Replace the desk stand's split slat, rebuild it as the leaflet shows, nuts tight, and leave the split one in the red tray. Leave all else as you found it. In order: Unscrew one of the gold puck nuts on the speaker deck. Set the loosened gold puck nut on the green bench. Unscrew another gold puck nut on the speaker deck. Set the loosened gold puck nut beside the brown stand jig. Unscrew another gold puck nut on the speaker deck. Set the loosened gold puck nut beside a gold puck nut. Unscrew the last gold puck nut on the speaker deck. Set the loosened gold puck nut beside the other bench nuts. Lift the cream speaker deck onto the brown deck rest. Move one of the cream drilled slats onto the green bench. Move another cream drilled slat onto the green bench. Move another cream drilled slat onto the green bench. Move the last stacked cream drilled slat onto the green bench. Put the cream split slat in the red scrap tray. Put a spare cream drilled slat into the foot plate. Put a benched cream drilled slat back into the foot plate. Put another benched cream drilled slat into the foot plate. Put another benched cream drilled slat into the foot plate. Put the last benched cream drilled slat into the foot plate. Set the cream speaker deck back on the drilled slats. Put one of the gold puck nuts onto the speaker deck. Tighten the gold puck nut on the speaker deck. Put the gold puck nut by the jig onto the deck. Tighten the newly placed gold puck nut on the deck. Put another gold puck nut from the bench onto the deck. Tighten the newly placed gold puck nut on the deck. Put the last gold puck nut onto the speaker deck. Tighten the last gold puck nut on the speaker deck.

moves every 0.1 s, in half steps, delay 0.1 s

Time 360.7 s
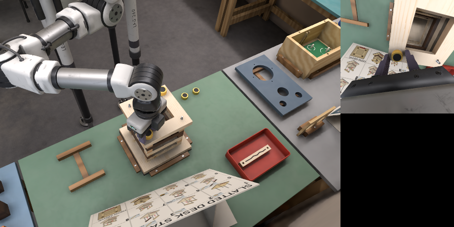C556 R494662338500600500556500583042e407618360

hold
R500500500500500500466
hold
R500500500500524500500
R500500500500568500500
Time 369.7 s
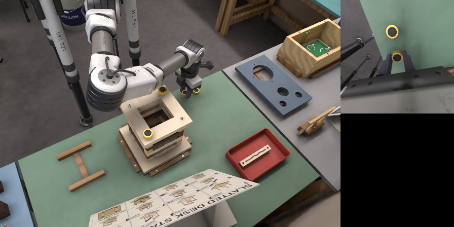C556 R529701411500600500561500421029e467618349

R494384494500442500500
R488382488500438500500
R479386480499434502500e448460501
R464392467499428502500
R453402455501426503500
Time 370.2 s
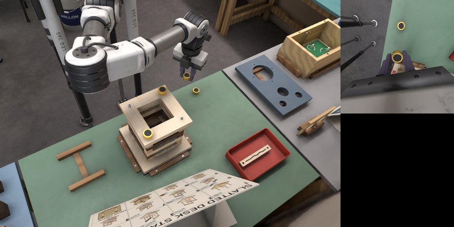C556 R527674409501600500590499457029e459607349

R439418439502426501500
R429434431500428500500
R420454423500430500500
R415468420499434502500e372522530
R413480416499436502500e364504546
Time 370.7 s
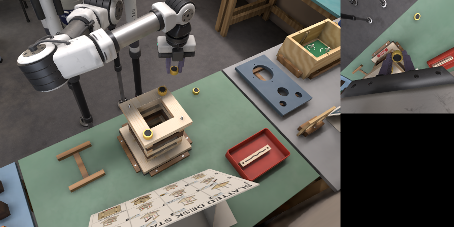C556 R511655395501600500598499518029e433610351

R413486416499438502500e361480563
R413494416499432502500e374488569
R413498416499428502500e389496571
R418504420500434500500e409514564
R426512429500446500500e425506562
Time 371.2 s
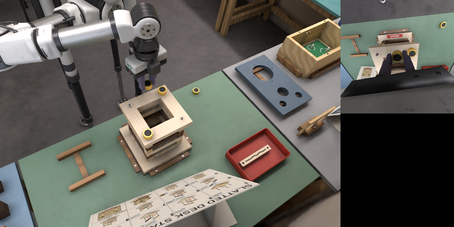C556 R490652374500600500573500569029e401609365

R450524451497464501500e451506543
R473528474497478501500
R492520490
R498510496
hold
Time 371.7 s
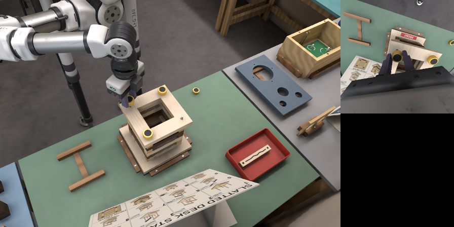C556 R478657363500600500550500587029e389613374

hold
hold
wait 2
R499506502500494500500
R496514502500490500500
R497518501500492500500
